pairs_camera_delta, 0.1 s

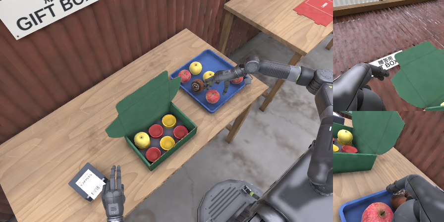R 255 -107 1171, -23 65 73, -96 -26 -8, 87, tips 15 -4 125, 24 96 127, 6 100 125, -10 40 66, -22 39 59. L -187 264 878, -9 -60 79, 6 79 61, 96, tips 15 12 123, 24 -105 124, 6 -106 125, -10 -40 67, -21 -39 60. Camera 1855, -2 -51 -86

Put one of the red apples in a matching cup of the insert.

R: position x=+0 y=+16 z=+29 rotation rx=+0.0 ry=+0.0 rz=+0.1 grip=-5 thumb thumb_x=+0 thumb_y=+3 thumb_z=+0 index index_x=+0 index_y=+3 index_z=-2 middle middle_x=+0 middle_y=-5 middle_z=+0 ring ring_x=+0 ring_y=+0 ring_z=-1 little little_x=+0 little_y=+0 little_z=+0 | L: position x=+0 y=+0 z=+0 thumb thumb_x=+0 thumb_y=+0 thumb_z=+0 index index_x=-1 index_y=+0 index_z=+0 ring ring_x=+0 ring_y=+0 ring_z=+0 little little_x=+0 little_y=+0 little_z=+0
